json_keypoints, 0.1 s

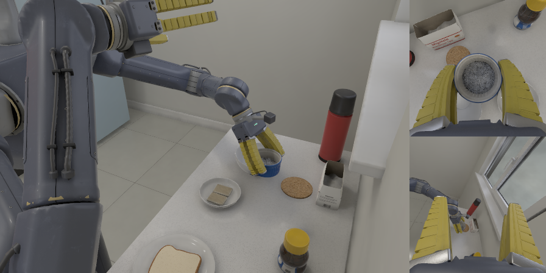R 457 -84 560, 57 81 -11, 78 -49 40, 110. L 655 74 114, 51 -34 -79, -55 -83 0, 83. Camera 570 -668 687, -12 83 -54, 99 13 -2
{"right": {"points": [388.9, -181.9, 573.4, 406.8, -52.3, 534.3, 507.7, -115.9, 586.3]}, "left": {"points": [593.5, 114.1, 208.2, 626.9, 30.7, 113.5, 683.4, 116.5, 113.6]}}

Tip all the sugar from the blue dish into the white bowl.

{"right": {"points": [388.7, -181.8, 573.5, 406.7, -52.3, 534.3, 507.6, -116.0, 586.4]}, "left": {"points": [562.0, 142.4, 207.5, 609.7, 70.1, 112.3, 647.9, 155.2, 112.5]}}
